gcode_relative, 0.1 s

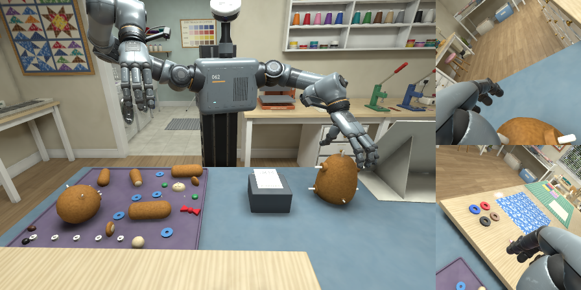R 504 -337 357, 0 0 -100, 100 0 0, 96, tips 17 -13 122, 29 106 123, 6 107 125, -18 107 121. L 590 218 159, 0 0 -100, -100 -8 0, 96, tips 17 31 110, 31 -125 110, 6 -126 111, -20 -125 109. Base. Camera 1068 -289 469, -88 21 -42, 24 97 -2

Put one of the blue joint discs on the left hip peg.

T2 G91 G1 X0.0 Y-0.1 Z-14.5
T2 M100 (thumb) 0.0 -7.4 4.7
T2 M100 (index) 0.0 4.3 3.0
T2 M100 (middle) 0.0 3.2 1.3
